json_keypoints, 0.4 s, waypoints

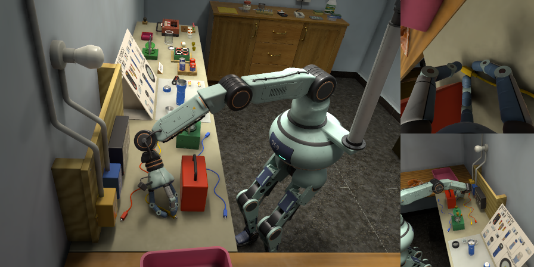R 648 136 18, -8 70 -71, 8 -71 -70, 24, tips 0 -20 146, 18 8 146, -18 9 146. Base. Camera 971 785 874, -43 -69 -59, -88 46 10
{"arm": {"points": [657.4, 52.4, 103.5, 646.0, 151.7, 33.6, 649.2, 120.9, 2.9], "thumb": [0.0, -20.1, 146.4], "index": [17.7, 8.4, 145.9], "middle": [-17.6, 8.8, 145.8]}, "base": [0.0, 0.0, 0.000]}

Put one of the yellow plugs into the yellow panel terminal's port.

{"arm": {"points": [657.4, 52.2, 98.8, 646.6, 143.1, 20.6, 648.1, 129.0, 6.5], "thumb": [0.0, -4.6, 139.5], "index": [-0.9, -0.5, 136.3], "middle": [0.6, -0.2, 136.3]}, "base": [-0.1, 0.0, 0.000]}
